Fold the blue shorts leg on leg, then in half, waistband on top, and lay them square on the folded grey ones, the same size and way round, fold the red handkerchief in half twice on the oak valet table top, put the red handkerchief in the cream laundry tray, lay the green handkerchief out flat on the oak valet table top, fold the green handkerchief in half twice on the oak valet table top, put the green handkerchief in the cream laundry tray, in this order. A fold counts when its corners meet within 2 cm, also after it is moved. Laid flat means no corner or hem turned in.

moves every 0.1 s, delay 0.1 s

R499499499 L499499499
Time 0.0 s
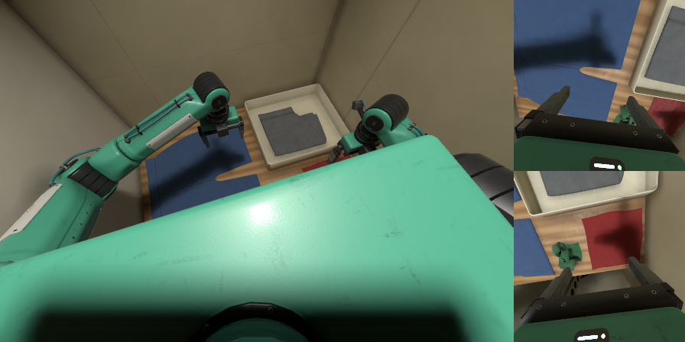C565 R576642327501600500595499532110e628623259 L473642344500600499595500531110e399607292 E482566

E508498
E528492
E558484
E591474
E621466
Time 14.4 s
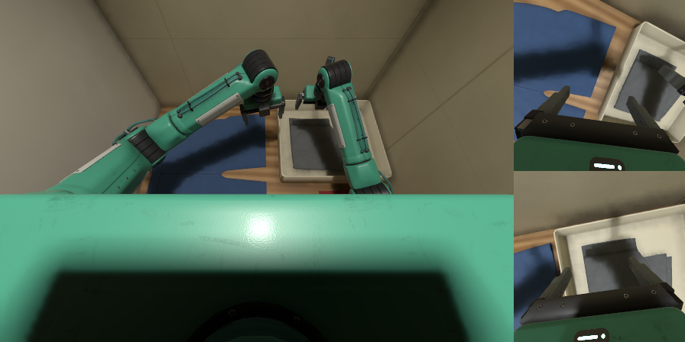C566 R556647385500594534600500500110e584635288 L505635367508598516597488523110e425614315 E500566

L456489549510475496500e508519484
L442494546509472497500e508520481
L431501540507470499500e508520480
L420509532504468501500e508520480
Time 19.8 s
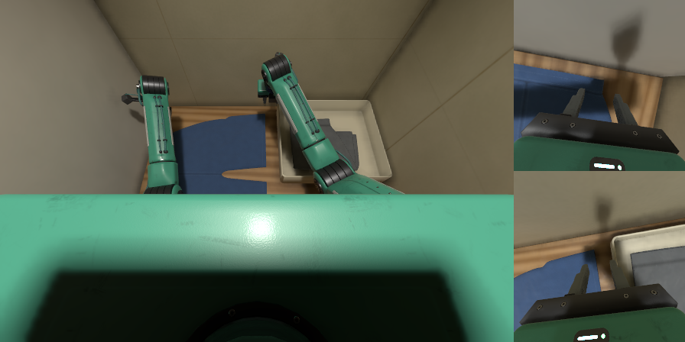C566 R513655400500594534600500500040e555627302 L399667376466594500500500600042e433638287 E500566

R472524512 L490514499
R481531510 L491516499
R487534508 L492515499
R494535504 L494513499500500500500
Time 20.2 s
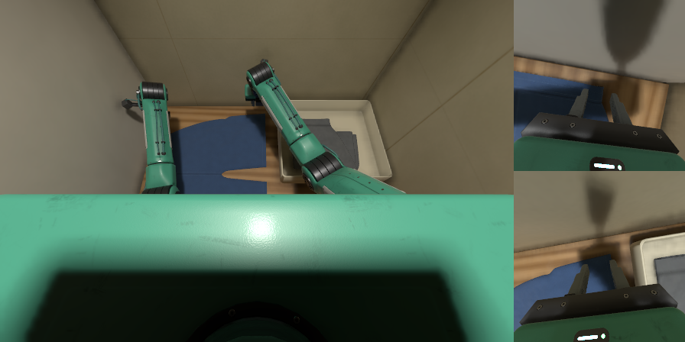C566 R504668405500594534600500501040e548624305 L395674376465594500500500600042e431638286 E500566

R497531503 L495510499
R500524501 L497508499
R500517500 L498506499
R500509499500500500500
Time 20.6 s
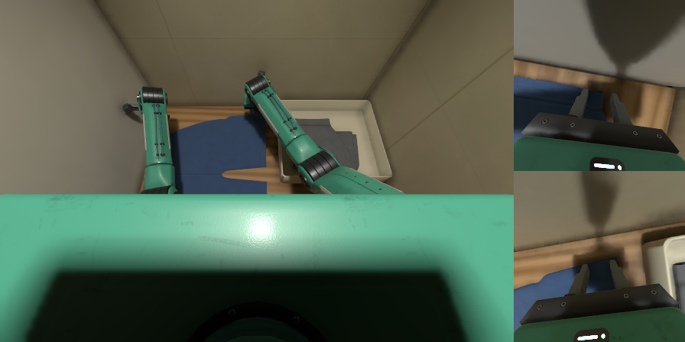C566 R502679406500594534600500501040e546624305 L393678376465594500500500600042e430638285 E500566

hold
hold
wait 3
R502499499 L500500499
R502501500 L500502499
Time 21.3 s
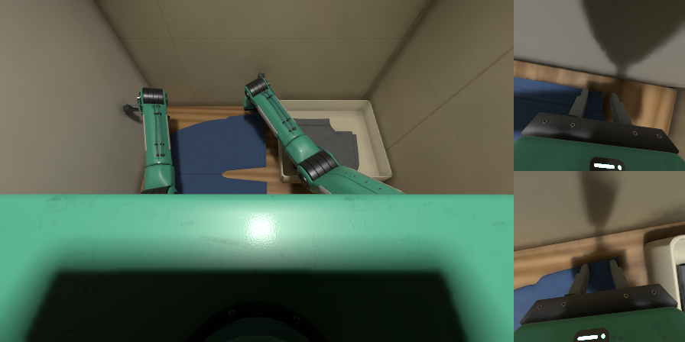C566 R502680406500594534600500501040e546623305 L393678376465594500500500600042e430638285 E500566

R502502500 L500504499
R502502499 L500505499
R502502499 L500505499
R502503499 L501505499
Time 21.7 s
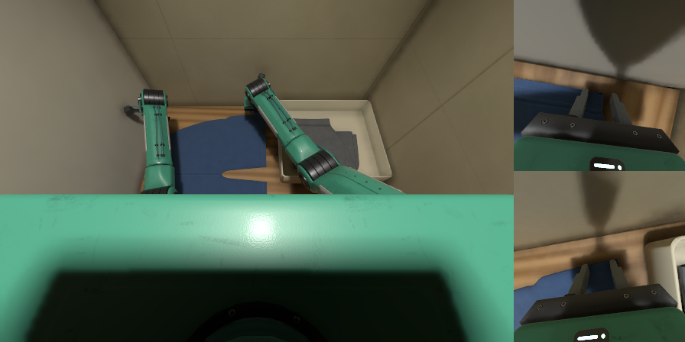C566 R503681406500594534600500501040e546623305 L393680376465594500500500600042e430638285 E500566

R501503499 L501504499
R501503499 L501504499
R501503499 L501504499
R501504499 L501505499
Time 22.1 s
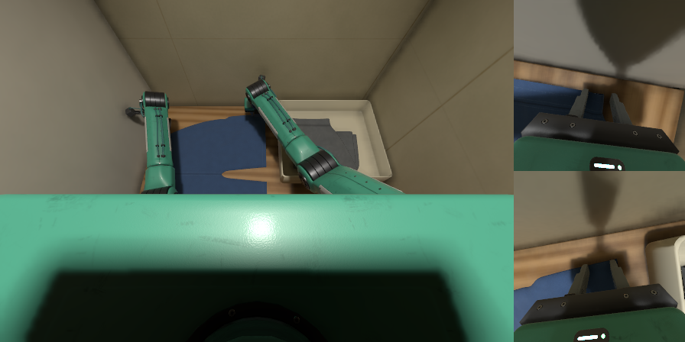C566 R503683406500594534600500501040e546623305 L393683376465594500500500600042e430639285 E500566

R501504499 L501505499
R501499499 L501499499
hold
hold
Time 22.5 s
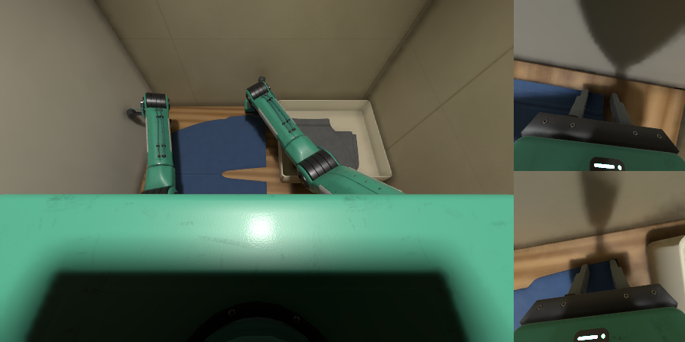C566 R503684406500594534600500501040e545623306 L393683376465594499500500600042e430639285 E500566

hold
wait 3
R501499498
R501501496 L500500499
R501502496 L500501499
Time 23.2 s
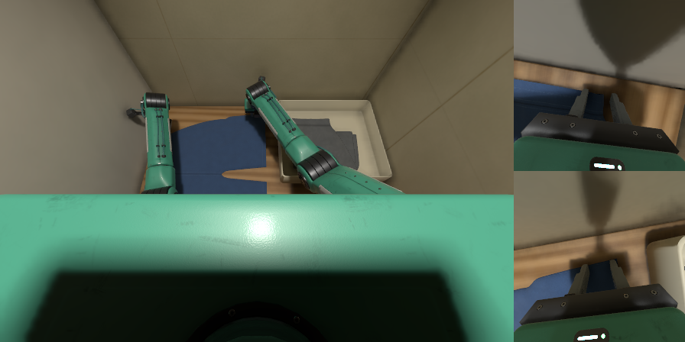C566 R503684406500594534600500501040e546623305 L393683376465594499500500600042e430639285 E500566

R501502498
R501502499 L500502500
R500502499500501500500
hold
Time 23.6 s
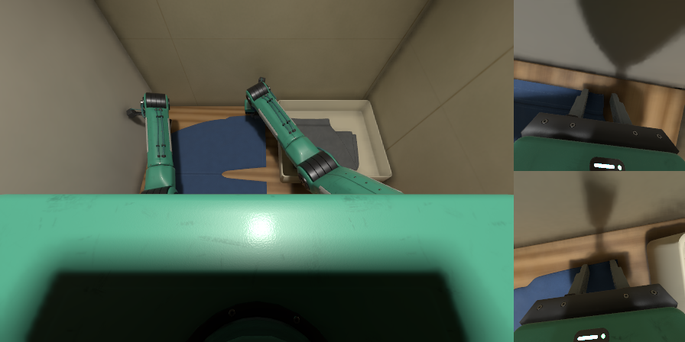C566 R503684406500594534600500501040e545624305 L392684377465594499500500600042e430638286 E500566

R501503499500500500494 L500502499500501500494
R500503499
R499503499500500500493 L500501498501500499490
L500502498
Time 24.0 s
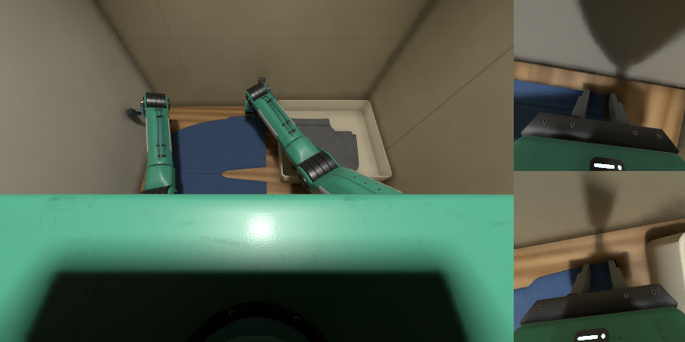C566 R503684406500594535600500500035e545624305 L392684376465594499500501600037e430638286 E500566

R499503499500500500497 L500502497501500500495
R498503499
R498503499499500500493 L500502497500500500494
R498503499 L500502496
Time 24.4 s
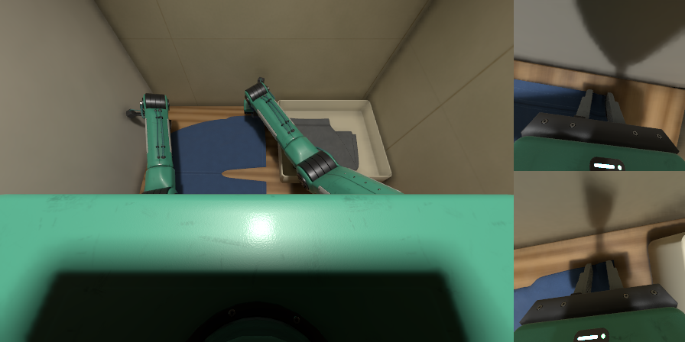C566 R501684406500594535600500500020e544623305 L392684376466594500500500600021e430639285 E500566

R499502499500500500497 L499502496500500500496
R499502498 L499502496
R499503498500500500493 L499502496500500500495
R498503499 L500502496
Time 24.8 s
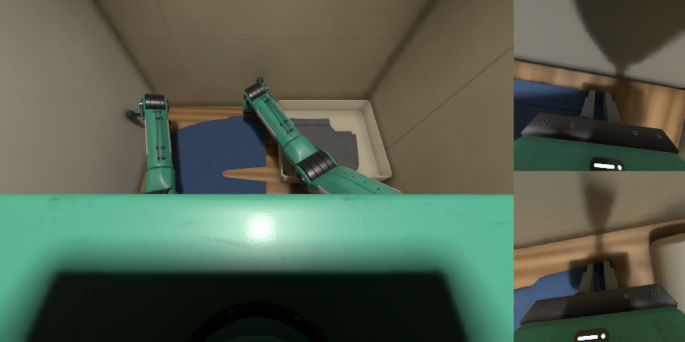C566 R501684406500594535600500500017e544623305 L392683375466594500500500600016e430639284 E500566

R498503499499500500489 L500502497500500500494
R498502499 L500502496500500500494
R499502499 L500502496
R499503499 L500502496
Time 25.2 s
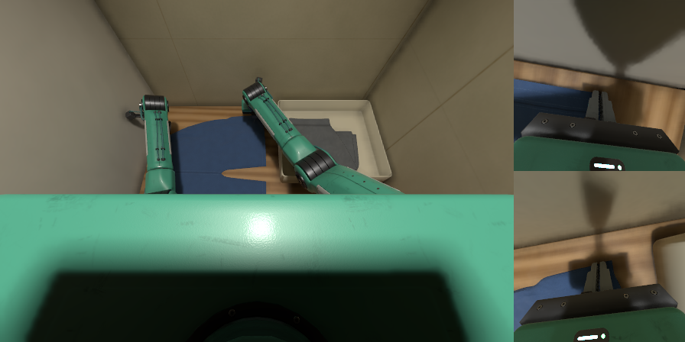C566 R500684406500594535600500500004e543622306 L392683374466594500500500600004e430640283 E500566

hold
R500502498
L499503498
hold
hold
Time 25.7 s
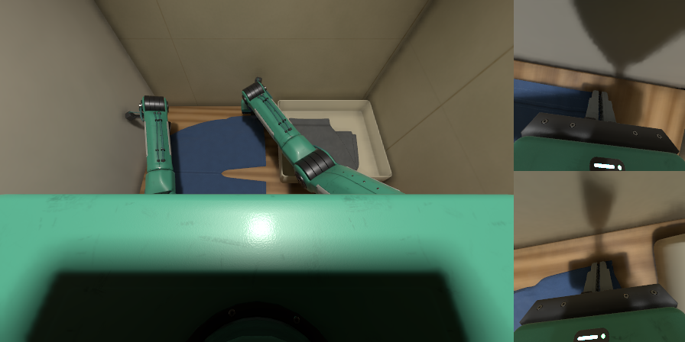C566 R499684406500594535600500500004e543622306 L392683373466594500500500600004e430640282 E500566

R500494498501500501500 L499499498501500500500
R500485497503500501500 L499495498502500501500
R500474496505500500500 L500490497504500501500
R501468494506500500500 L501485496505500501500
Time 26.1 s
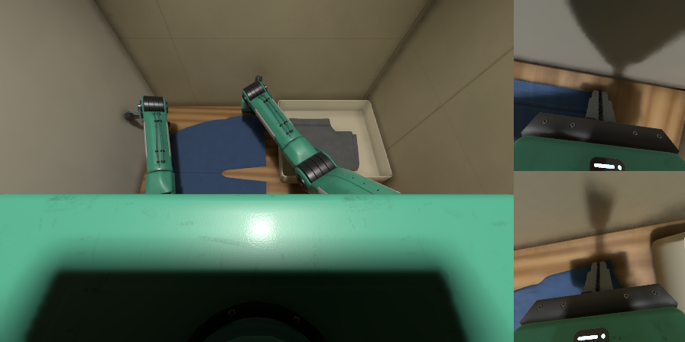C566 R499679405500592538600500500004e545625303 L392682372466594503500497600004e431641280 E500566

R501464493507500500500 L501482496505500500500
R501463492507500500500 L500482496505500500500
R500464490507500500500 L500483496505500500500
R501465488507500500500 L500484495505500501500
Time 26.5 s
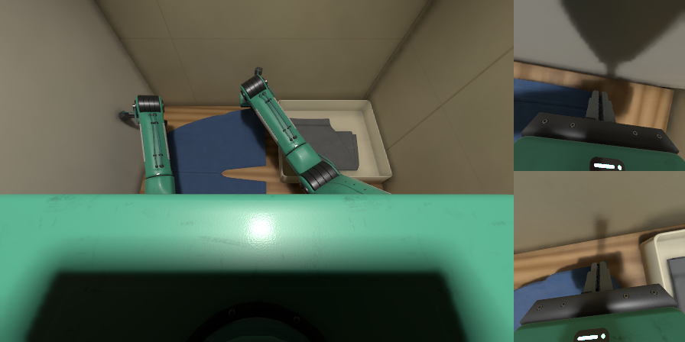C566 R499664402500588547600500500004e548629298 L392675371466593510500490599004e431643277 E500566

R501465485507500500500 L501484494506500501500
R501465484507500500500 L501484493506500500500
R500466482507500500500 L501483493505500500500
R501467481507500500500 L500484493505500500500
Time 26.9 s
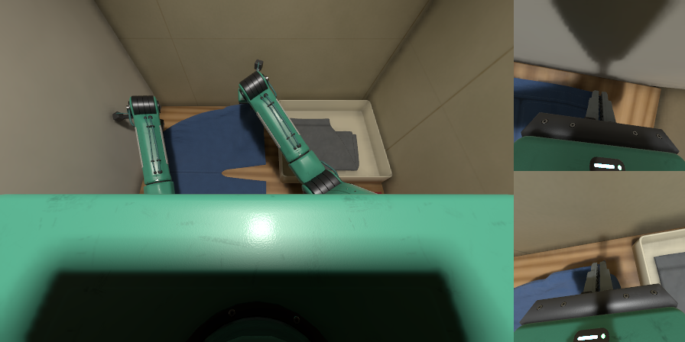C566 R499651397499584555600500500004e550632295 L392669369466592517500483598004e432644273 E500566

R501469479507500500500e508507491 L500485492505500500500
R501470478507501500500 L500485491505499500500
R500471476507500500500 L501485490505499500500
R501472475508500500500 L501485490506500501500
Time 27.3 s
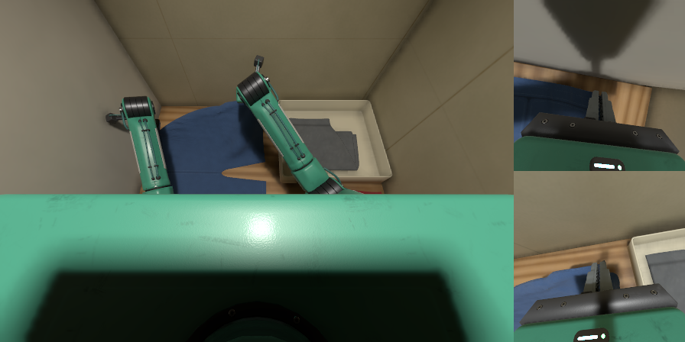C566 R499637387500577564600500500004e553636289 L392663366466591524499475597004e433646268 E500566

R501474473507500500500 L500486490506500501500
R501474472507500500500 L501487489505500500500
R501476471507500500500 L501487489505500500500e498502489
R501478470507500500500 L501487488505500500500
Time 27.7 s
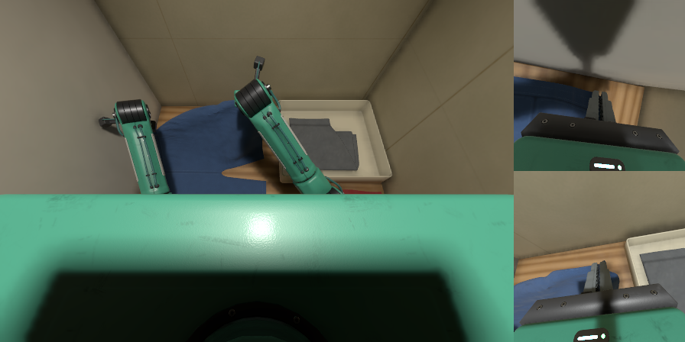C566 R500627377499570571600500500004e555639285 L393658362466589530500468595004e434647264 E500566

R501480469507500500500 L500487488505500500500
R501481469507500500500 L500488487505500500500
R501484470506500500500e506505489 L500490488505500501500
R501487473506500500500 L501491489505500501500
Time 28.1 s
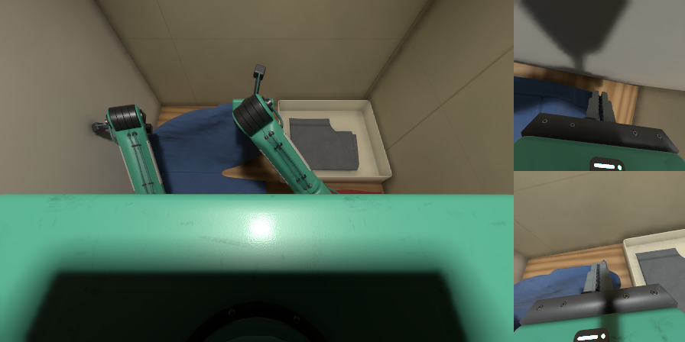C566 R500619363499562578600500500004e557643277 L392653357465586537500460592004e435648257 E500566

R501490479504501500500 L501493492503500500500
R501493485503501500500 L501495494502500500500
R501496492
hold
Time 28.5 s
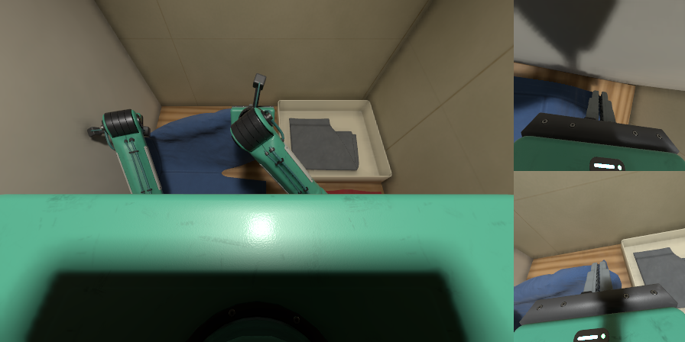C566 R500616357500559581600500500004e558644274 L393651355465585540500457590004e435649255 E500566

R501499499 L500498499
hold
hold
L501499499
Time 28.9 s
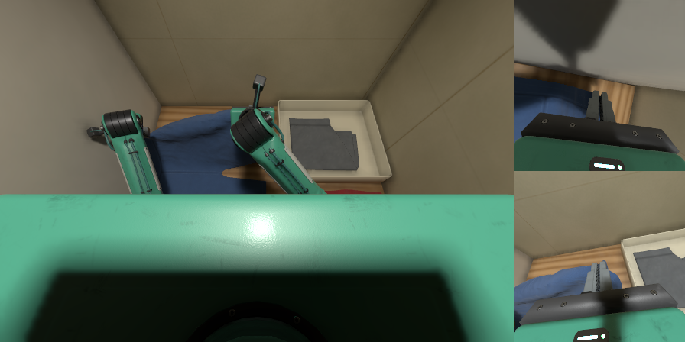C566 R500616357500559581600500500004e558644274 L392651354465585540500457590004e435649254 E500566

hold
hold
hold
hold
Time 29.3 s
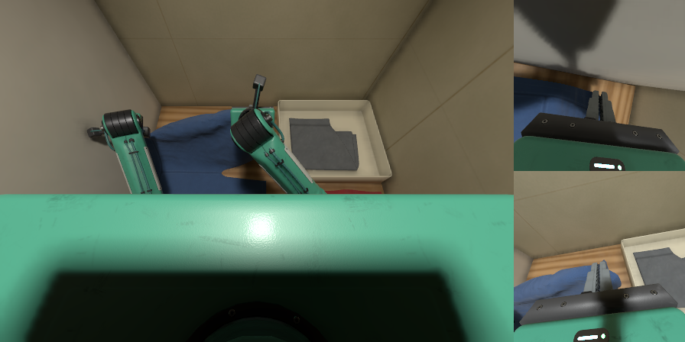C566 R500616357500559581600500500004e558644274 L392651354465585540500457590004e435649254 E500566

hold
hold
hold
hold
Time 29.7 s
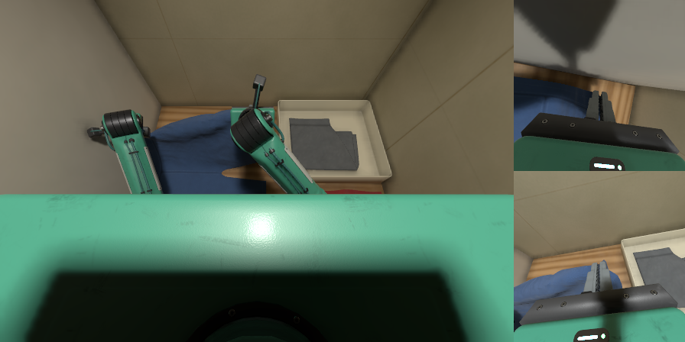C566 R500616357500559581600500500004e558644274 L392651354465585540500457590004e435649254 E500566

hold
hold
hold
B496500500
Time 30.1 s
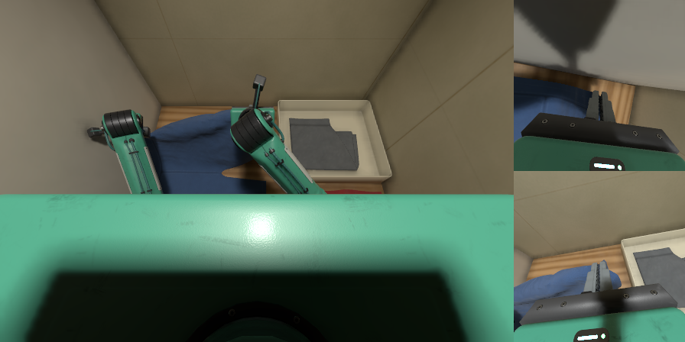C566 R500616357500559581600500500004e558644274 L392651354465585540500457590004e435649254 E500566

B485500500
B470500500
B456500500
B446499500
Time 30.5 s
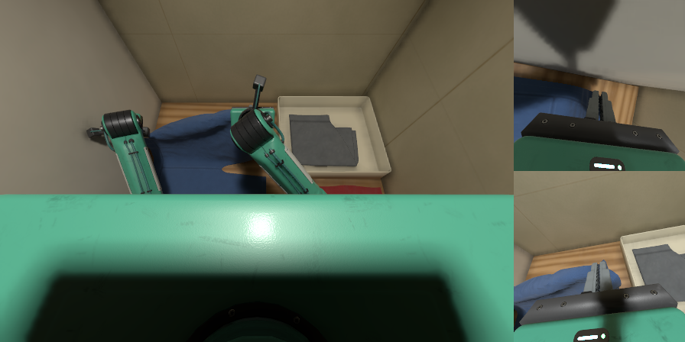C566 R500616356500559581600500500004e558644274 L392651353465585540500458591004e435649254 E500566

B440499500
B438499499
B441500499
B448500500
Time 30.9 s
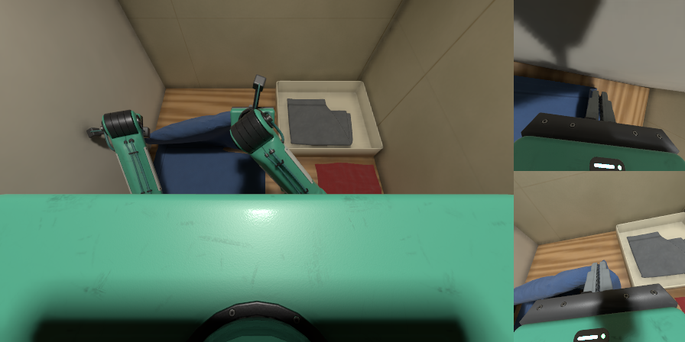C565 R500616357500558581600500500004e558644277 L392651354465585540500457590004e435649257 E500566

B459500500
B472499500
B488499500
hold
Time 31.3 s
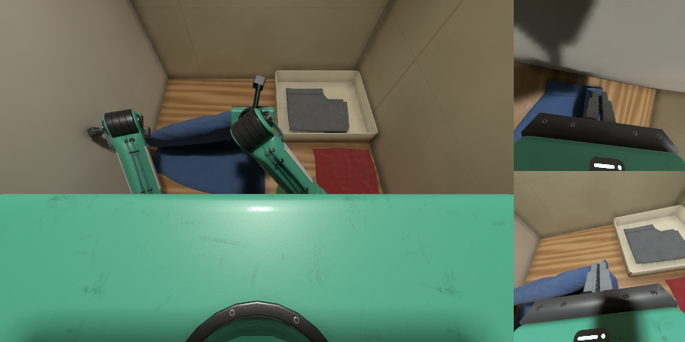C565 R500615358500558581600500500004e558644277 L393651356465585541500457590004e435649257 E500566

hold
hold
hold
hold
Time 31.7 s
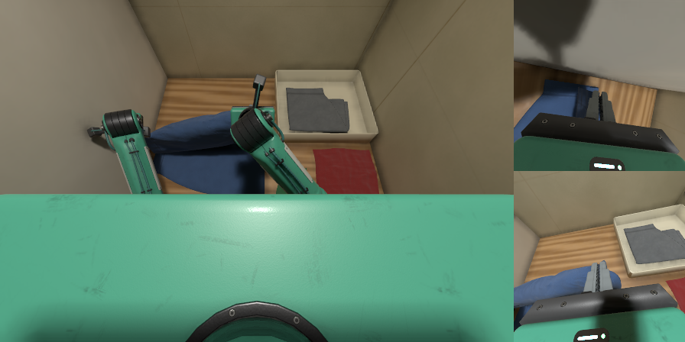C566 R500616357500559581600500500004e558644273 L392651354465585540500457590004e435649254 E500566

hold
hold
hold
hold
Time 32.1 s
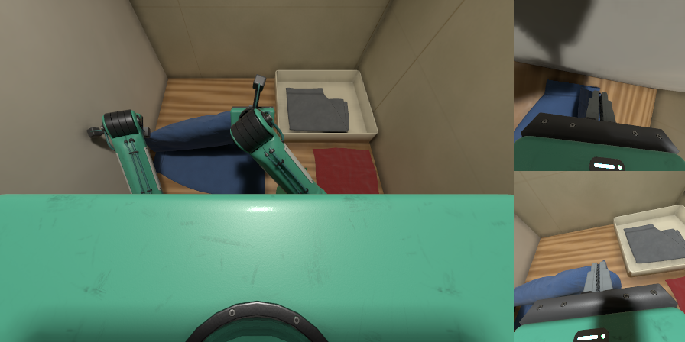C566 R500616357500559581600500500004e558644274 L392651354465585540500457590004e435649254 E500566

hold
hold
hold
hold
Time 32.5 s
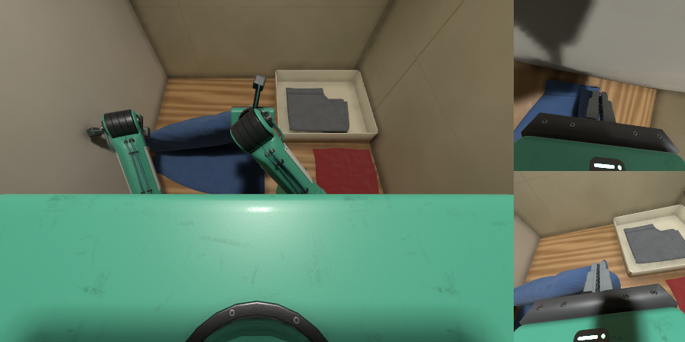C566 R500616357500559581600500500004e558644274 L392651354465585540500457590004e435649254 E500566

hold
hold
hold
hold
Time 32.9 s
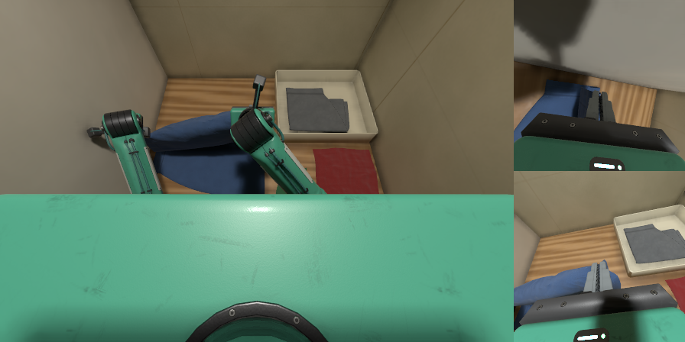C566 R500616357500559581600500500004e558644274 L392651354465585540500457590004e435649254 E500566

hold
hold
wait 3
R501502492 L501501497501500500500
R501505484 L501503494
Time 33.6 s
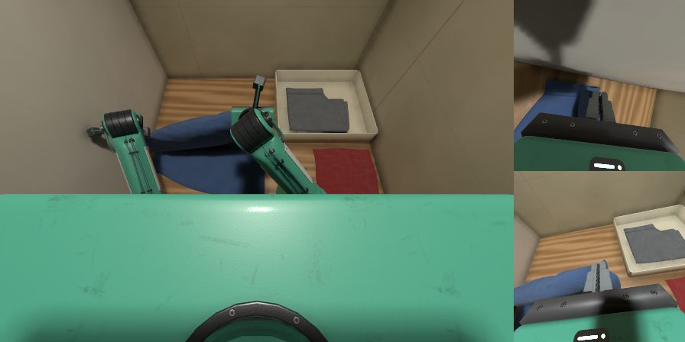C566 R500616357500559581600500500004e558644273 L392651354465585540500457590004e435649254 E500566

R501509476 L501504491502500500500
R501512472 L500505490503500500500
R501514470501499500500 L500507489503500500500
R501516470 L501507489503500500500
